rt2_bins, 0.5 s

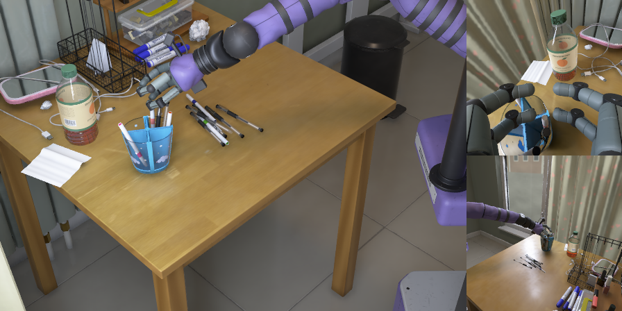R 73 818 158, -7 86 -50, 97 -5 -22, 21, tips 18 -18 130, 18 18 131, -18 19 131, -18 -19 131. Camera -1167 592 1049, 76 2 -65, 1 -100 -2

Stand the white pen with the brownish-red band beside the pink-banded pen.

0 124 128 114 128 127 129 213 128 128 128 128 128 128 128 128 128 128 128 128
